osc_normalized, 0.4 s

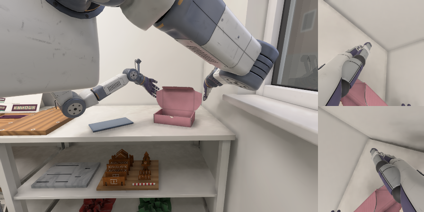R 763 -31 201, 12 98 -17, 86 -19 -47, 29, tips 56 104 74, 26 141 100, 5 153 102, -18 143 100, -40 123 85. L 712 147 202, 63 -76 -18, -62 -62 48, 29, tips 55 -104 74, 27 -144 97, 4 -153 102, -17 -142 101, -40 -122 85. Base. Camera -64 -407 305, 77 59 -24, 60 -80 -1

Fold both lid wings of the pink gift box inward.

[-0.069, 0.070, 0.002, 0.000, 0.000, 0.000, 0.39, 0.000, 0.000, 0.000, 0.000, 0.000, 0.000, 0.000, 0.000, 0.000, 0.000, 0.000, 0.000, 0.000, 0.000, 0.000, -0.019, -0.090, 0.000, 0.000, 0.000, 0.000, 0.39, 0.000, 0.000, 0.000, 0.000, 0.000, 0.000, 0.000, 0.000, 0.000, 0.000, 0.000, 0.000, 0.000, 0.000, 0.000, 0.000, 0.000, 0.000]
